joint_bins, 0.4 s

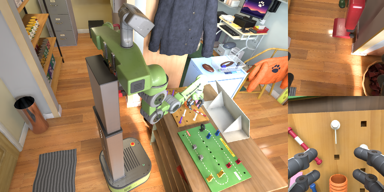R joints -11 6 61 40 119 141 -32, 553 -130 110, -3 -10 -99, -97 23 0, 52, tips 18 -34 147, 18 34 147, -18 33 147, -18 -33 147. L joints 84 -15 89 64 130 138 -145, 138 679 314, 8 49 -87, 99 -17 0, 126, tips 18 74 147, 18 -74 147, -18 -74 147, -18 74 147. Torso joints 741. Base. Camera -280 -704 1093, 38 61 -70, 88 -47 6

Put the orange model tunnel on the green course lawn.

105 161 90 125 163 100 181 105 128 128 128 128 128 128 128 128 128 128 128 128 128 127 128 129 128 128 128 255 128 128 128 128 128 128 128 128 128 128 128 128 128 128 128 128
